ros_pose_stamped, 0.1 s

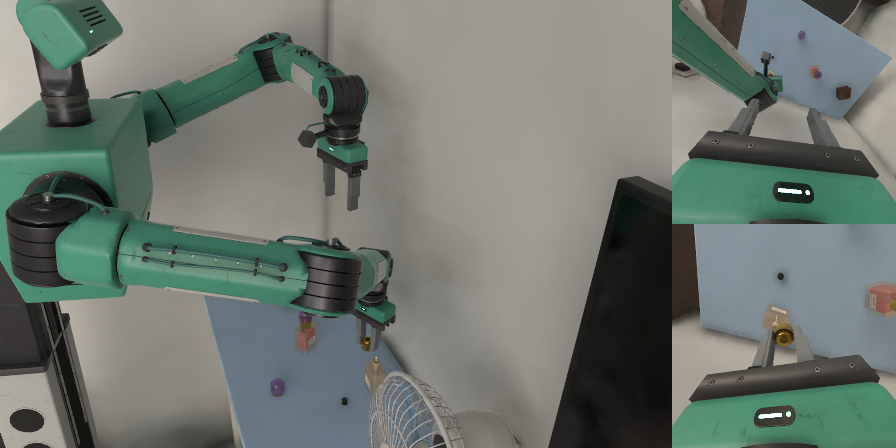R 605 -8 146, -1 2 -100, -63 77 2, 27. L 540 16 505, 0 0 -100, -43 90 0, 72. Base. Camera 374 -1012 975, 13 88 -46, 99 -14 1
right_pose: {position: {x: 0.6049, y: -0.0077, z: 0.1460}, orientation: {x: 0.337, y: -0.942, z: -0.009, w: 0.001}}
right_gripper: {position: 0.0272}
left_pose: {position: {x: 0.5400, y: 0.0163, z: 0.5047}, orientation: {x: 0.220, y: -0.975, z: -0.001, w: 0.001}}
left_gripper: {position: 0.0720}
base: {forward: 0.0000, left: 0.0000, turn_left: 0.000}

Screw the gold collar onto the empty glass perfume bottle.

right_pose: {position: {x: 0.6052, y: -0.0077, z: 0.1458}, orientation: {x: 0.336, y: -0.942, z: -0.008, w: 0.001}}
right_gripper: {position: 0.0157}
left_pose: {position: {x: 0.5152, y: 0.0293, z: 0.4579}, orientation: {x: 0.220, y: -0.976, z: -0.002, w: 0.004}}
base: {forward: 0.0000, left: 0.0002, turn_left: 0.000}
